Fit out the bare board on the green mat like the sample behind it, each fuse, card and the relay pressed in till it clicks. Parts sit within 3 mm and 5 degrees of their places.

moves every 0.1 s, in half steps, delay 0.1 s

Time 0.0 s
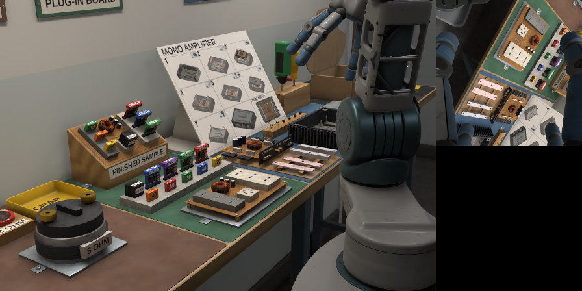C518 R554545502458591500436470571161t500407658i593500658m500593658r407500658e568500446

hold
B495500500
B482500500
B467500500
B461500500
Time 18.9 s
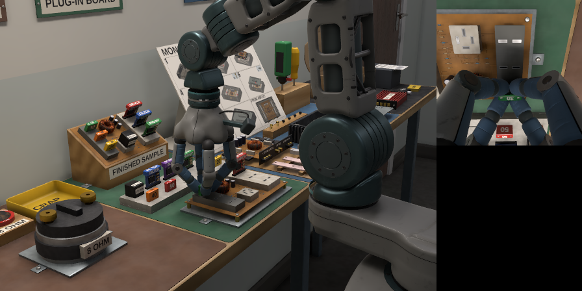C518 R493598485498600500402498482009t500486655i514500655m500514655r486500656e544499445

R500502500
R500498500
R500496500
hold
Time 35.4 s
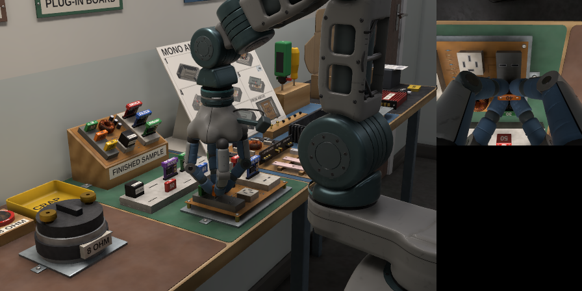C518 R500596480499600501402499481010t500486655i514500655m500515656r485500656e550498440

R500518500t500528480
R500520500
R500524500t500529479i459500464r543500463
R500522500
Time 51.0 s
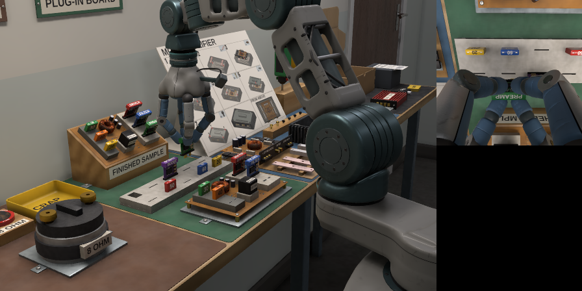C518 R485581527499600500402500481015t500484656i516500656m500517657r483500657e530510473

R566440458
R580458450498502501500
R585478448
R589492446499500503500
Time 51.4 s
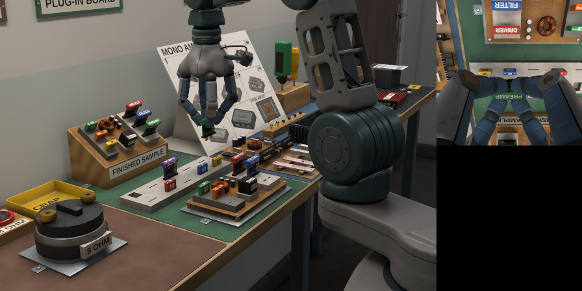C518 R499573518498600500402499482015t500484656i516500656m500517657r483500657e543501461

R590504445
R590514445498500501500
R582532449
R571552455
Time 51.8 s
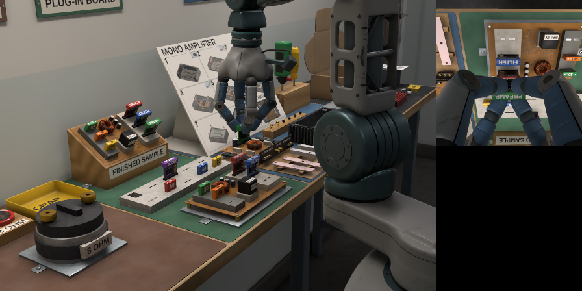C518 R519578505496600501402497481015t500484656i516500656m500517657r483500657e558498446

R550560467
R527556483
R510542494
R502520499500500500500
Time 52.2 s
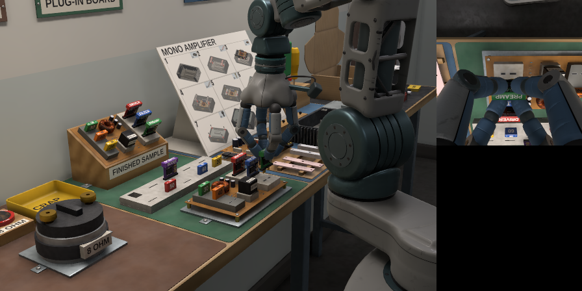C518 R525588502497600500402497481015t500484656i516500656m500517657r483500657e561498443

hold
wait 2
R500500500
R500504500
R500508500
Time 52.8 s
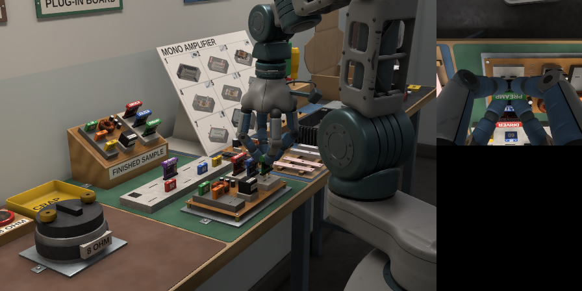C518 R525589502497600500402497481015t500484656i516500656m500517657r483500657e561498443

R499510498
R499510498
R500510500
R500512500
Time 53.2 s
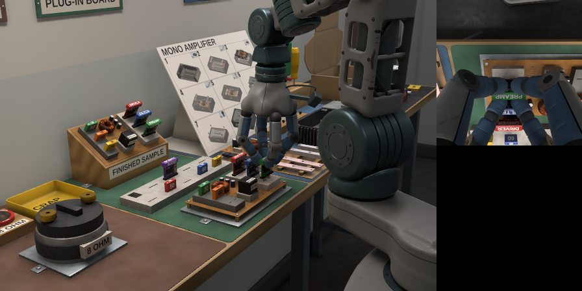C518 R525591501497600500402497481015t500484656i516500656m500517657r483500657e560498444

R500516500t500529480m499456462
R500518500
R500520500
R500518500
